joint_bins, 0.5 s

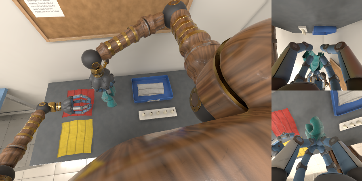R joints 30 81 -106 125 73 -83 -89, 478 -20 1182, 0 -1 -100, -100 -10 0, 5, tips 0 -13 176, 12 0 175, 2 11 175, -11 -3 175. L joints 68 45 -107 72 124 -75 -157, 527 149 1001, -22 -92 -32, 74 6 -67, 40, tips 0 30 179, 30 0 179, 0 -29 179, -30 0 179. Torso joints 638. Base. Head -28 64. Camera 92 -27 1861, 38 -20 -90, -46 -89 0

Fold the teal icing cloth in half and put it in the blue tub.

128 133 128 129 133 132 91 0 128 128 128 128 128 128 128 128 128 128 128 128 131 121 129 126 133 126 127 52 128 128 128 128 128 128 128 128 128 128 128 128 128 128 128 128 128 128
